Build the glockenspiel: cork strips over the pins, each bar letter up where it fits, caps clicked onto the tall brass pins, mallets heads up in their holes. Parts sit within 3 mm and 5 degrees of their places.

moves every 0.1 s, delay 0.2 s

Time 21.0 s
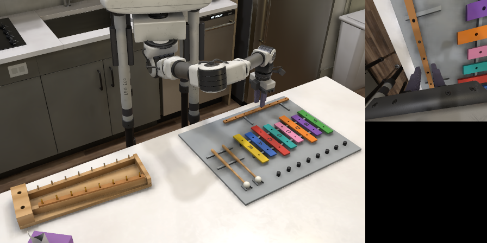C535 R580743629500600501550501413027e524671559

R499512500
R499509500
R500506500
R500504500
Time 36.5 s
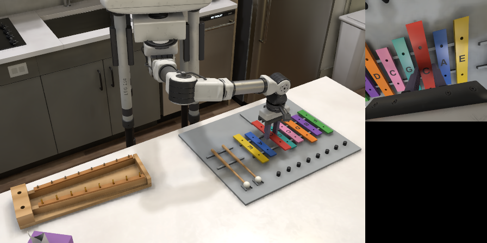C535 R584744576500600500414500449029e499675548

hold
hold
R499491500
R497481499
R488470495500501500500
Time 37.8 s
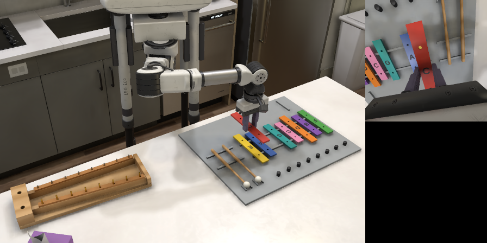C535 R559729566501600500413501451029e470667547

R443500479
R443499479
R443500479501501501500e445510525
R443500480e447512528
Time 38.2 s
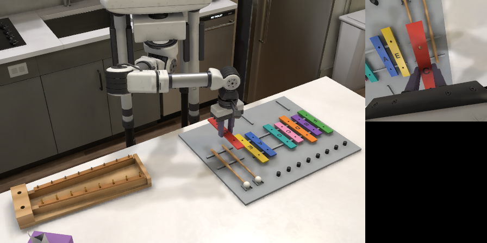C535 R536729558501600500412501453029e445669553

R443500480e450513531
R443500480500501500500
R443500479
R443500479
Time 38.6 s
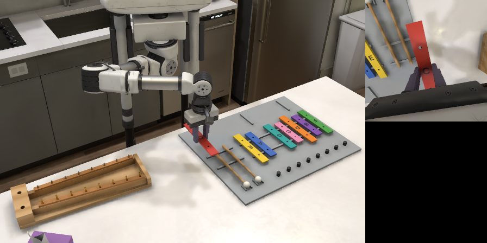C535 R513729550501600500412501453029e423674565

R443500479500501501500
R444499480500502501500
R445499480
R448500481500501500500
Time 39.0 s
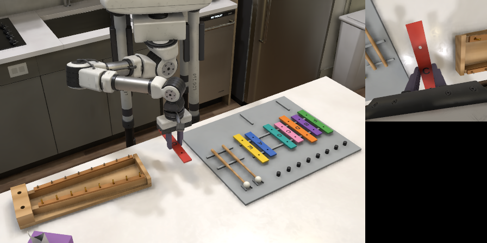C535 R490729541501600500411501454029e408678579

R452501483
R459502485500501500500e488509519
R466505488e491510514
R477511492
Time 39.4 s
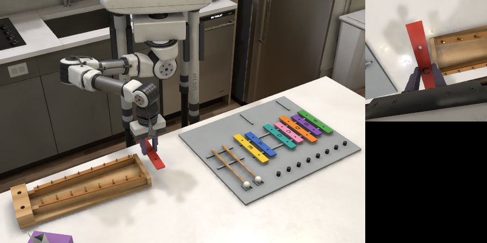C535 R469730534501600500410501456029e399681591

R486516495
R494514497
R498509499
R500504500
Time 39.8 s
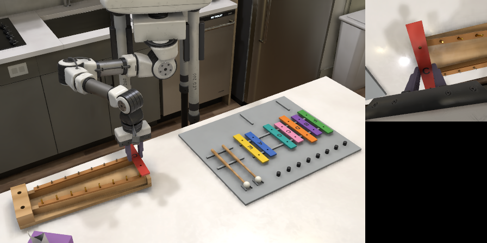C535 R458734530501600500410501456029e397685596

hold
R500500500
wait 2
R500501500
R500503500500501500500
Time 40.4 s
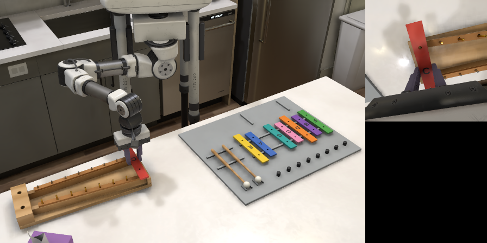C535 R458736530501600500410501457029e396686596

R500505500
R500505499
R500505500
R500506500
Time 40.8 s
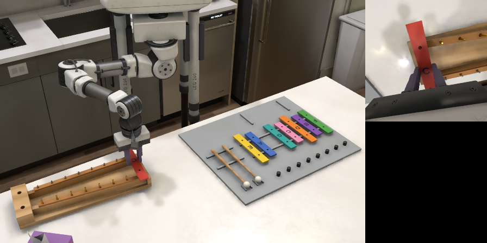C535 R458738530501600500410501457029e396687596

R500506500
R500506500
R500506500
R500506500
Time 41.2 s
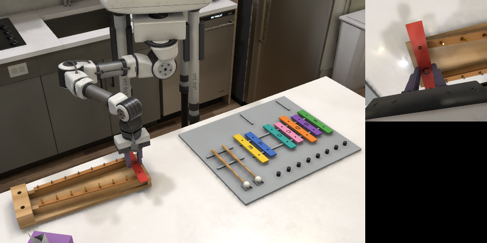C535 R458740530501600500410501457029e396688596

R500506500
R500504500
hold
hold
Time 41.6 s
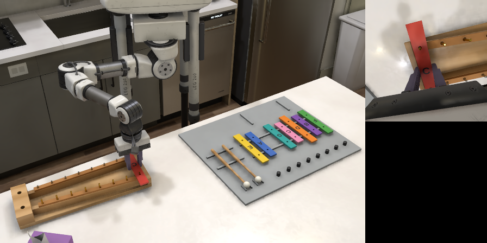C535 R458743530501600500410501457029e396689596

R500501500500500500510
R500501500500500500507
hold
hold
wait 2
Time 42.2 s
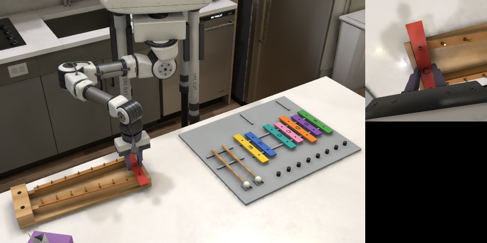C535 R458743529501600499410501457036e396689596

R500498500
R501491500
R503482501
R511472504
R522468508500500500503
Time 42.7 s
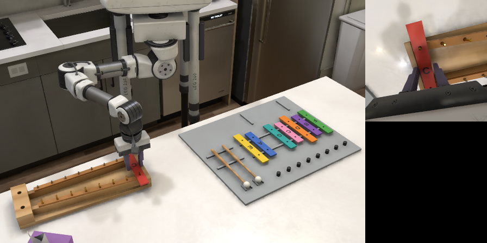C535 R458742529501600499410501457036e396689596

R537475513500499500500
R548486517
R554495519500499500500
R555498519500499500504
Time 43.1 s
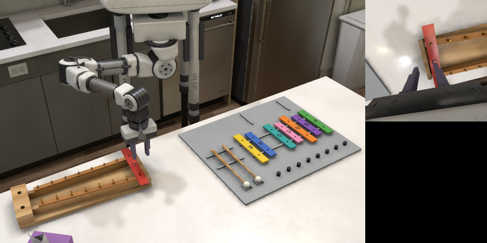C535 R466731533501600499410501457036e399682592

R555500519
R555500520500499499505e528494466
R555500520e531493466
R555500520e535491466
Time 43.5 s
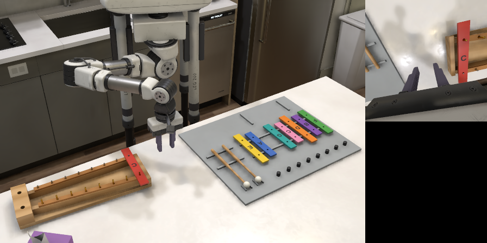C535 R488729540500600499410500456040e407678580

R555500521500499500500e539489466
R554500522e543491467
R554500523
R554500523
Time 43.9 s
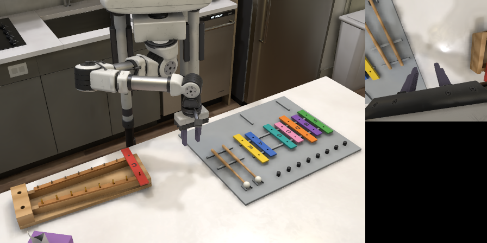C535 R510729549501600500411500455041e421674566

R554500524500499499500
R553500524
R553500524
R553500524500499499500
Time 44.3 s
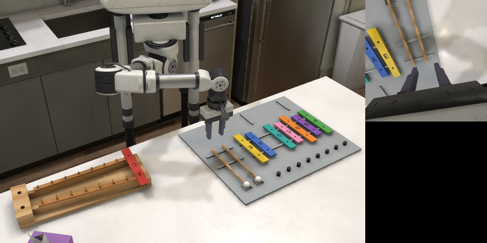C535 R531729558501600500411501454041e441670555

R554499524
R554499524
R554500524500499500500e561499496
R554500523e560500500
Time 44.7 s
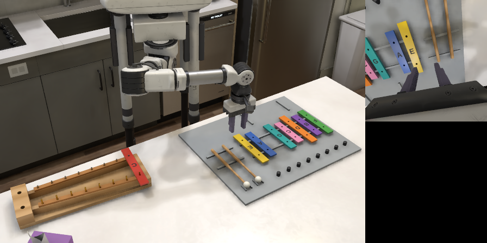C535 R553729568501600500412501453041e464667548

R554500523499499499500e558500504
R554499522e557501508
R554500523500499499500
R554500522
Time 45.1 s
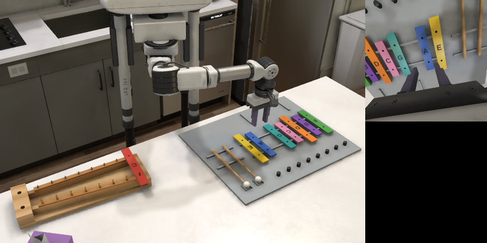C535 R575729577501600500412501452041e489666548

R553500522500499499500
R552500521
R548503520
R542508517500499499500
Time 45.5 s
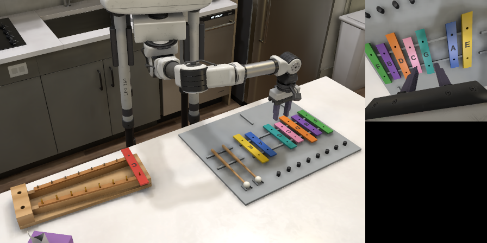C535 R596729586501600500413501451041e512667554

R531516512
R520523507
R510525503
R504522501
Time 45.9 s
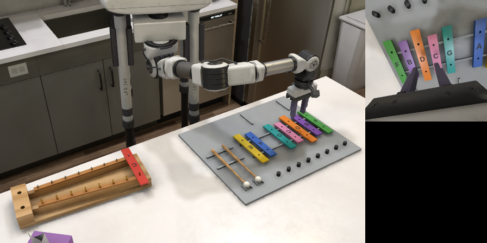C535 R613733594501600501413501450041e528671562

R501516500
R499510500
hold
hold
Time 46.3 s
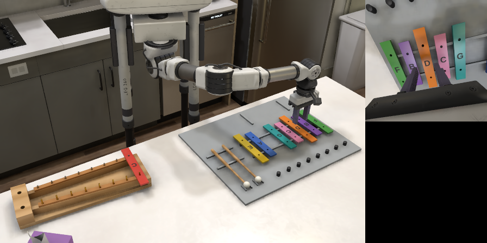C535 R616741595502600501413502450041e531675562

R500500500
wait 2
R499507499500500501494
R499513499499499502500
R499517499
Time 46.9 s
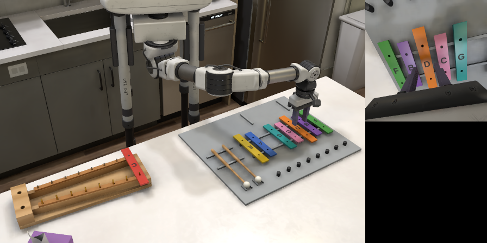C535 R616743595502600501413502450041e531676562

R499516500
R499513500
R499510500
R500506500
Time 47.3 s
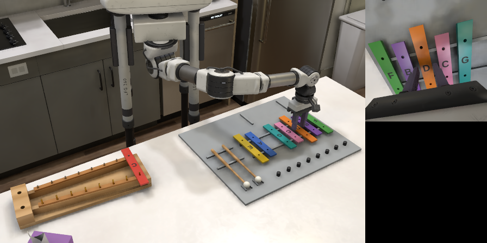C535 R615749594500600500414500450035e532678562

R500504500
hold
hold
R500500500500500500484
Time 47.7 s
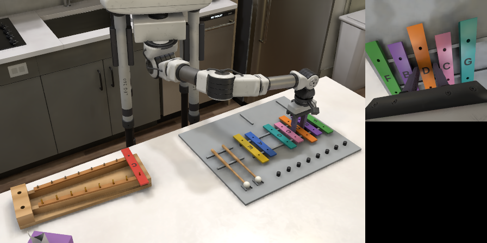C535 R615751594500600500414500450035e532680562

hold
hold
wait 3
R500499500
R500492500
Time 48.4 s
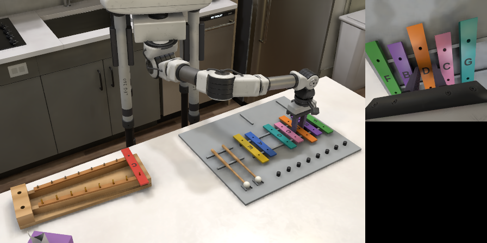C535 R615752594500600500414500450029e532680562

R501485500
R501481500
R500482500
R499486500
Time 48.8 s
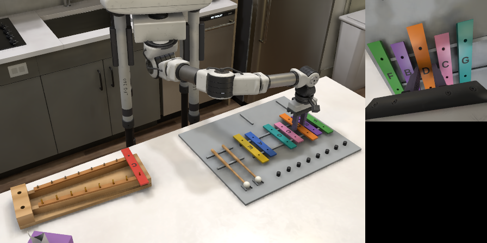C535 R615748594500600500414500450029e532679562

R500490500
hold
hold
hold
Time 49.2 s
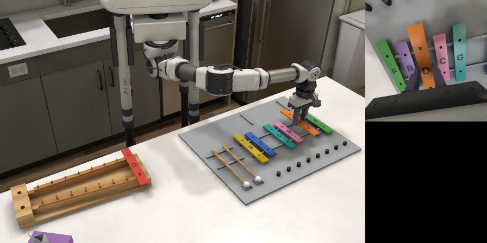C535 R615743594500600500414500450029e531676562

R499491500
R496481499
R487470495
R477468491
R463475484501501500500
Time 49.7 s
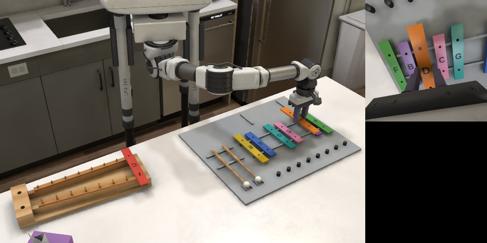C535 R615739594500600499414500450029e531674562

R451487480
R445496477500501501500
R444499477500501501500e445496479
R444500477e444499482
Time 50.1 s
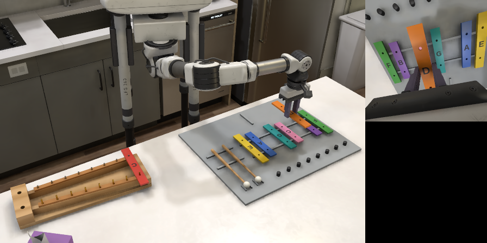C535 R601730588501600500413501450029e517667556

R444501476
R444500477500501501500
R444500477
R444500477
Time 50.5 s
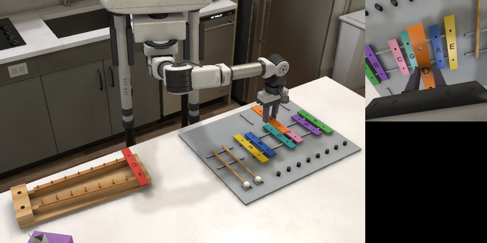C535 R579729579501600500413500451029e494666549

R444501477501501500500
R444500477e437508505
R444500477
R444500477500501501500
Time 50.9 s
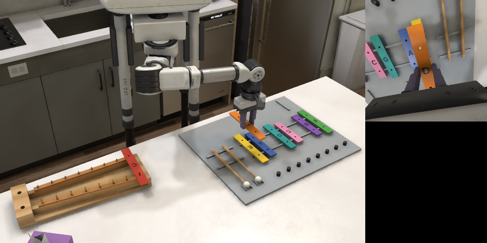C535 R557729570501600499412500452029e469666548

R444500478
R444500478500501501500
R444500477500501500500
R445500477
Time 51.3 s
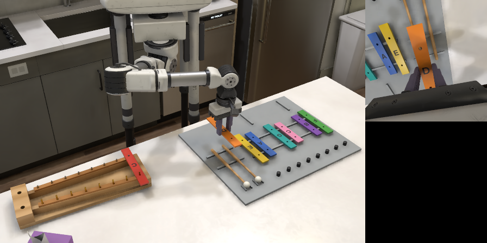C535 R534729561501600500412500453029e444669554

R445500477e452514531
R445499478500501501500
R444499477
R444500477500501500500
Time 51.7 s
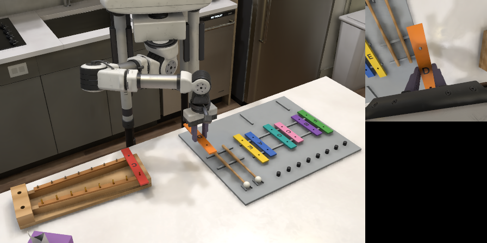C535 R512729552501600499411501454029e422673566

R444500477500501500500
R445500478
R445500478500501501500
R445500478
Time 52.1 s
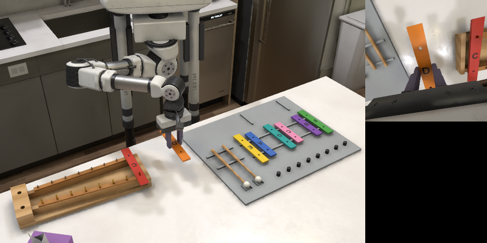C535 R489729542501600499411501455029e407678580

R446500477500501500500e484510525
R449499479500501500500e487511521
R453500481e491508516
R460502484
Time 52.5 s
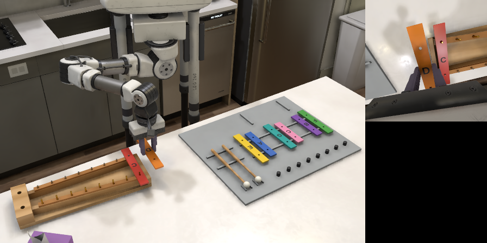C535 R467729533501600499410501456029e399681592

R467506487
R478511491500501500500
R487515494
R494514497
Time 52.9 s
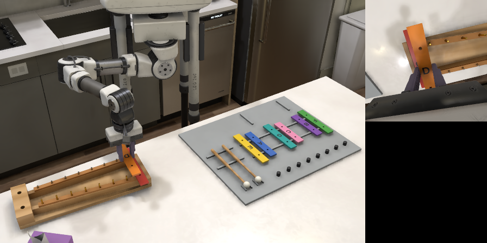C535 R451731526501600499410501457029e396684598

R498510499
hold
hold
hold
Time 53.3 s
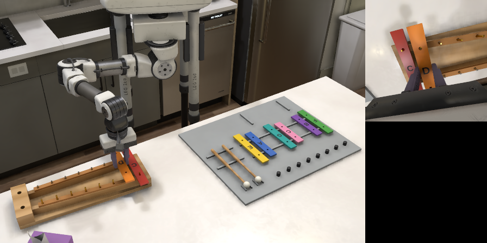C535 R447736525501600499409501458029e395687599

R500500500
R500502500499500500500
R500504500
R500505500
R500505500
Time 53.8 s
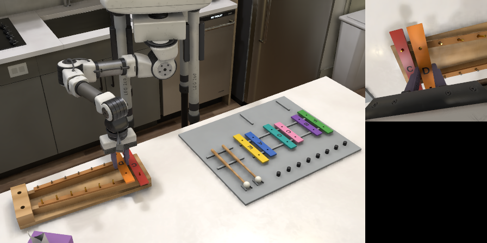C535 R447737525501600499409500458029e395688599

R500506500
R500506500
R501506500
R501506500
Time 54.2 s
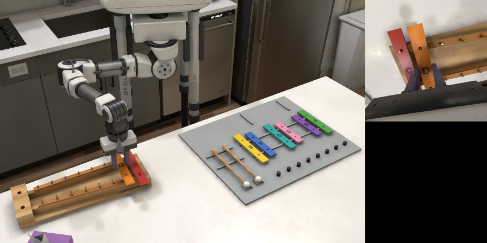C535 R447739525501600498409500458029e395689599

R500506500
R500506500
R500505500
R500503501
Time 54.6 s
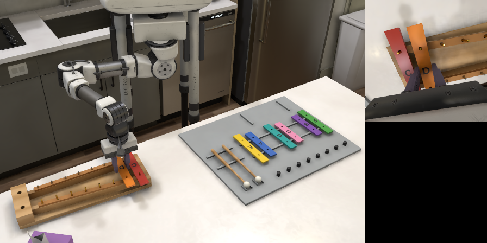C535 R447741525501600498409500458029e395690599

hold
hold
hold
R500501500500500500510
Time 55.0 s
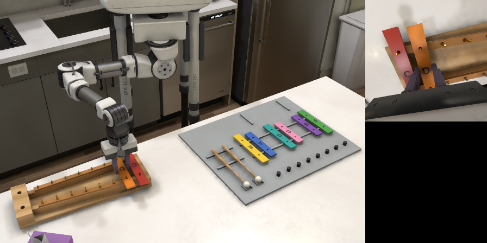C535 R447743525501600498409500458029e394691599

R500501500500500500507
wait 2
R500495500
R501487500
R507477502
